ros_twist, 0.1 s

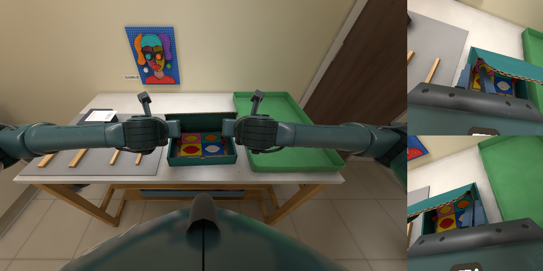R 475 -110 168, 78 -1 -63, -5 -100 -4, 2. L 474 121 164, 77 0 -64, 5 -100 5, 22. Base. Head 0 46. Camera 110 0 499, 70 0 -72, 0 -100 0

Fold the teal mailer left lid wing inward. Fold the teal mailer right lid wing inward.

right_twist: {linear: {x: 0.000, y: 0.000, z: 0.000}, angular: {x: 0.00, y: 0.00, z: 0.00}}
right_gripper: {position: 0.000}
left_twist: {linear: {x: -0.061, y: 0.029, z: 0.050}, angular: {x: 0.00, y: 0.00, z: 0.00}}
left_gripper: {position: 0.022}
cmd_vel: {linear: {x: 0.000, y: 0.000}, angular: {z: 0.00}}
head: {pan: 0.00, tilt: 0.00}
